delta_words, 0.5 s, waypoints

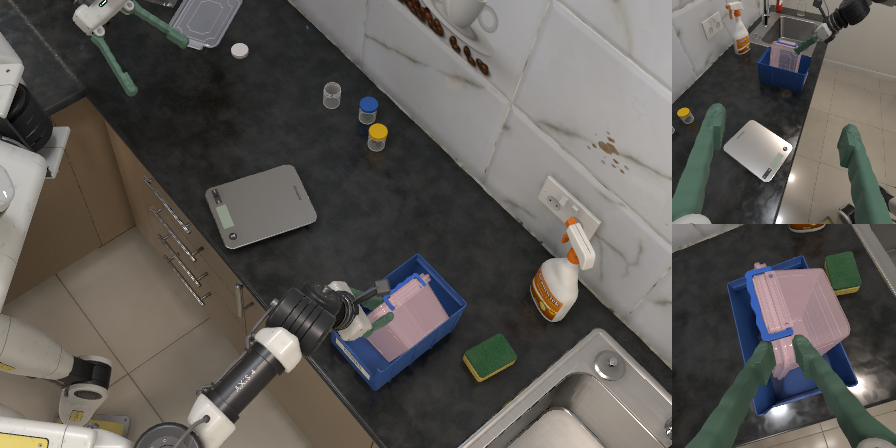R 163 1445 652, 53 77 35, 50 5 -87, 20. L -263 1201 1027, 71 50 -49, -60 7 -79, 124. Camera 1646, 5 86 50, 100 -6 0

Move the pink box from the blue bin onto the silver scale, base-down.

R left 9 up 143 away 9 tipaway 3 cw 1 tipleft 1 close 20 L right 0
